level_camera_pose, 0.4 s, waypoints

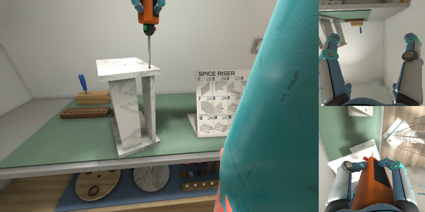R -27 -61 378, -3 100 1, -64 -1 -77, 35, tips 0 -23 122, 26 0 122, 0 26 122, -22 0 122. L -468 171 -191, -22 2 97, -73 66 -18, 126, tips 0 86 115, 86 0 115, 0 -86 115, -86 0 115. Base. Head -55 30. Camera 403, 0 50 87, 100 0 0
R493485345497600501436499423035t500500500i500500500m500500500r500500500 L383543202478502597427566482126t500500500i500500500m500500500r500500500 B500500500 E500500

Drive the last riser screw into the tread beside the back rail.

R493489345498600500435499424021t500537471i451500455m500452454r546500454 L383543203478502597427566482126r500500501
